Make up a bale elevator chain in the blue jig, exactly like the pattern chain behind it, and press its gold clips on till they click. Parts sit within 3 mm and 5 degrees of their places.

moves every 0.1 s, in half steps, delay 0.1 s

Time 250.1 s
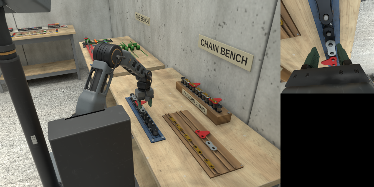C529 R501672527500600501406501467053e463573469

R581500425
R581500427
R582500429
R583500426
R583500426
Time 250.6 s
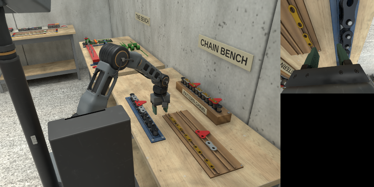C529 R523672508500600501406501467053e471573461

R581500427
R581500427
R581500427
R581500427
R583500426
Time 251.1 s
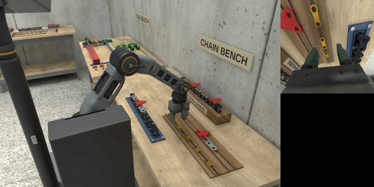C529 R545672487500600501406501467053e482576454

R583500426
R582502429
R582504429
R576512433
R564530442
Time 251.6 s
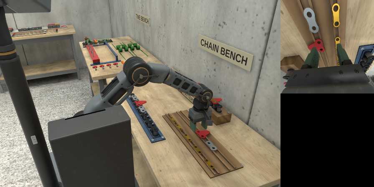C529 R567672468501600501406501466053e494585447

R546542461
R525542480
R508534493
R500516500
R500504502
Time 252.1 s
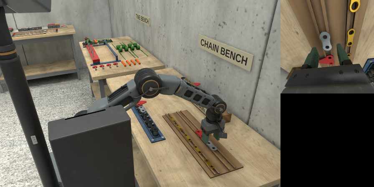C529 R578681458501600500406501467053e503595443

hold
hold
R504516494500502500491
R507530486
R507532488
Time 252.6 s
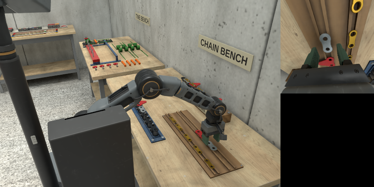C529 R579684457501600500406501467053e503596443

R502520496
R498514500
R500508500
hold
R500500500
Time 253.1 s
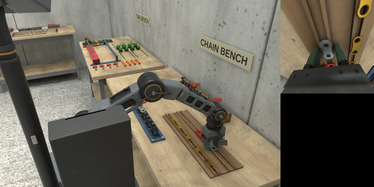C529 R579688456501600500405501467044e505599443

R500500500500500500477
hold
hold
hold
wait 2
R500496500
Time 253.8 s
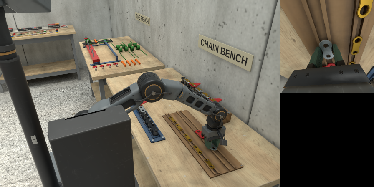C529 R579688456501600500405501467032e505599443

R498478500
R496454502
R483434513
R466430526
R443448544
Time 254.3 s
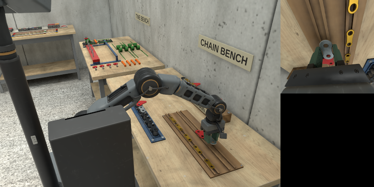C529 R577678458501600500405501467032e502594443

R423474555
R416492562
R416498562
R416500564
R416500564
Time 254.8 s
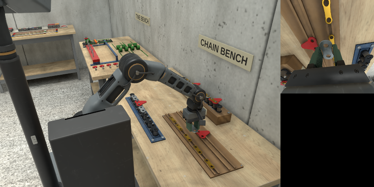C529 R556673473501600500405501467032e489580448

R416500562
R418500561
R418498561
R416498564
R416500562
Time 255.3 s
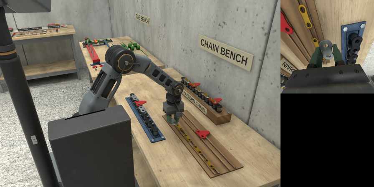C529 R533673490501600500405501467032e477573453

R418500561
R416500564
R418500561
R423502555
R433504550
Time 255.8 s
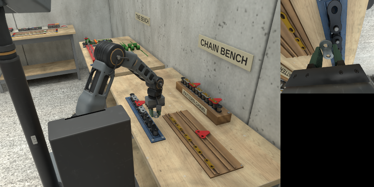C529 R511673507501600501405501467032e466570459

R452510537
R467514524
R485510511
R496504504
hold
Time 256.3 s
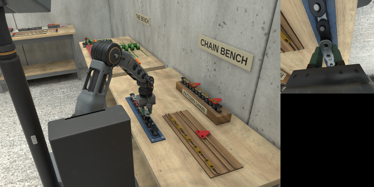C529 R501676514500600501405501467032e462570463

hold
R500504500
R500510500
R500514500
R500516500
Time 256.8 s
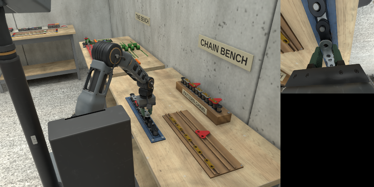C529 R501677514500600501405501467032e463571463

R500518500
R500518500
R500510500
R500502500
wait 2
R500502500500500500510
R500502500500500500507
hold
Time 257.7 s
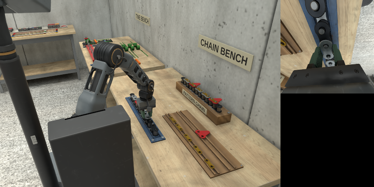C529 R501681514500600501405501467032e464572465

hold
hold
hold
R500490500500500500514
R500472500
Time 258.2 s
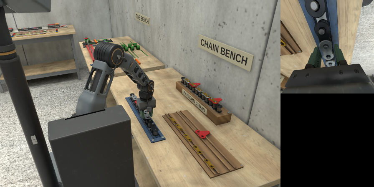C529 R501681514500600501405501467039e464572465

R514460495
R537458484
R564468474
R584484465
R594498462500500500512
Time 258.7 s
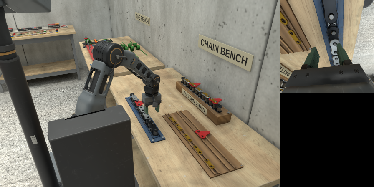C529 R511672510500600501405501467053e465570461

R596500460
R596500460500500498517
R596500460
R596500462500500500518
R596500462
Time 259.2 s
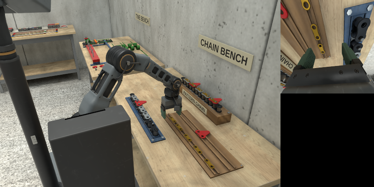C529 R537672499501600501406501467083e477575458

R598500460
R596502460
R596504460
R596506460
R586516464
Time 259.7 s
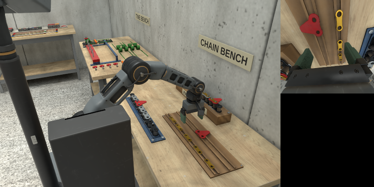C529 R563672488500600501406500467091e492586456

R568534472
R543544483
R520540493
R506526500
R500512500
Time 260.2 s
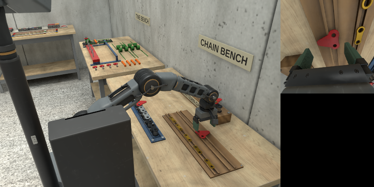C529 R576681483500600501406501467091e502599455

hold
hold
hold
hold
R497518492498500498493
R495532484
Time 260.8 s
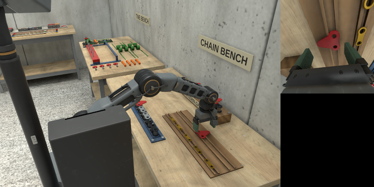C529 R576682483501600501406501467091e503600455

R497532486
R500520494
R500512500
R500508502
hold
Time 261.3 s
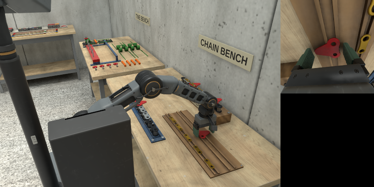C529 R576688480501600500406501467084e504601454

hold
R500500500500500500477
hold
hold
hold
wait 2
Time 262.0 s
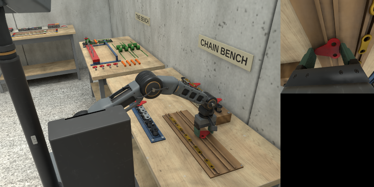C529 R576688481501600500406501467072e504602455

R498496500
R498476500
R496452500
R478432505
R453428513
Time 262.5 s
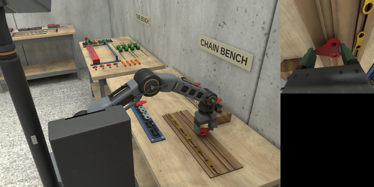C529 R575682481502600500406501467072e502599454

R425448521
R405476524
R396494529
R394498529
R396498527
